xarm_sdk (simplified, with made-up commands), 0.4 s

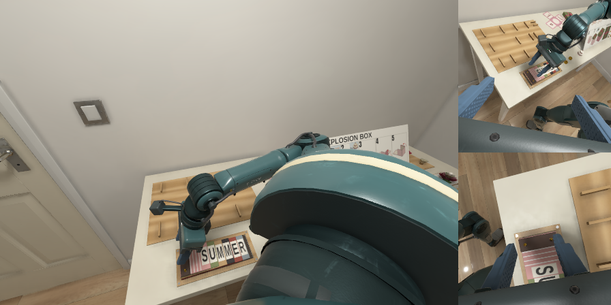R 327 -179 96, 23 30 -93, 80 -60 0, 52. L 345 49 337, 3 -79 -61, -98 -15 14, 110. Base. Camera 83 -70 570, 50 -65 -57, -79 -61 0
right.set_servo_cartesian([327.0, -178.8, 96.4, 179.9, -22.1, 53.4])
right.set_gripper_position(404)
left.set_servo_cartesian([345.0, 49.2, 337.1, 167.1, -51.3, -71.1])
left.set_gripper_position(850)
base.move(0.0, 0.0, 0.0)

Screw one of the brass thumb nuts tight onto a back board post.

right.set_servo_cartesian([326.9, -178.7, 101.4, 180.0, -22.0, 53.3])
right.set_gripper_position(385)
left.set_servo_cartesian([345.1, 49.4, 337.4, 167.1, -51.3, -71.1])
base.move(-0.1, 0.1, 0.0)
